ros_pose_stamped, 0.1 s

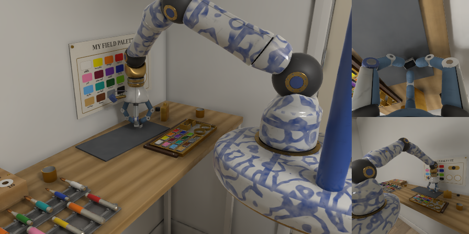R 606 -71 18, 0 0 -100, 57 -82 0, 26, tips 0 -21 133, 18 10 132, -18 11 133. Base. Camera -77 761 474, 49 -79 -37, -85 -53 1
pose: {position: {x: 0.6064, y: -0.0711, z: 0.0182}, orientation: {x: 0.955, y: 0.298, z: 0.001, w: 0.000}}
gripper: {position: 0.0262}
thumb: {thumb_x: 0.0000, thumb_y: -0.0215, thumb_z: 0.1331}
index: {index_x: 0.0180, index_y: 0.0105, index_z: 0.1323}
middle: {middle_x: -0.0181, middle_y: 0.0106, middle_z: 0.1325}
base: {forward: 0.0000, left: 0.0000, turn_left: 0.000}

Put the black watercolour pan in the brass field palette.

pose: {position: {x: 0.6068, y: -0.0712, z: 0.0141}, orientation: {x: 0.955, y: 0.297, z: 0.002, w: 0.001}}
gripper: {position: 0.0264}
thumb: {thumb_x: 0.0000, thumb_y: -0.0210, thumb_z: 0.1331}
index: {index_x: 0.0181, index_y: 0.0104, index_z: 0.1322}
middle: {middle_x: -0.0176, middle_y: 0.0100, middle_z: 0.1330}
base: {forward: 0.0001, left: -0.0001, turn_left: 0.000}
